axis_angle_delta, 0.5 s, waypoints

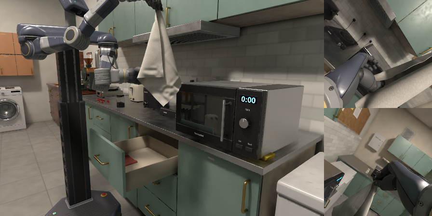R 699 171 1505, 55 17 -82, 81 13 57, 0, tips 13 43 125, 22 50 126, 4 51 127, -13 47 121, -27 49 109. L 664 192 1255, 80 59 4, 59 -80 -1, 45, tips 15 -17 124, 21 -76 125, 4 -77 125, -13 -77 122, -28 -79 109. Camera 1411 -346 1271, -78 59 -19, 60 80 0

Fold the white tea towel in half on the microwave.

right position: 0.0 0.0 0.0; thumb: 0.5 2.2 -1.0; index: -0.2 -1.2 -0.5; middle: 0.1 -0.8 -0.4; ring: 0.0 0.1 0.1; little: 0.0 0.0 0.0
left position: -0.4 0.1 0.0; rotation: -0.01 -0.02 1.00 12.9; thumb: 0.0 0.0 0.0; index: 0.0 0.0 0.0; middle: 0.0 0.0 0.0; ring: 0.0 0.0 0.0; little: 0.0 0.0 0.0
